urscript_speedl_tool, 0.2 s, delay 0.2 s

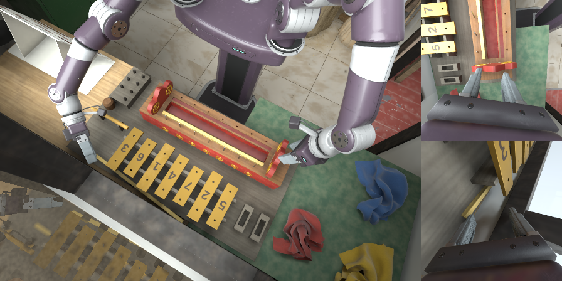R -366 825 245, 30 56 -77, 40 -81 -43, 74. L 265 681 221, -24 96 13, 69 7 72, 45. Base. Camera 1675, 4 93 35, 100 -5 0

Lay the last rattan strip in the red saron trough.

speedl(in_tool([-0.050, -0.054, -0.064, 0.09, -0.20, 0.06]), a=5) # right
rq_move(52) # right
speedl(in_tool([0.000, 0.000, 0.000, 0.00, 0.00, 0.00]), a=5) # left
rq_move(134) # left
set_base([0.000, 0.000, 0.00])
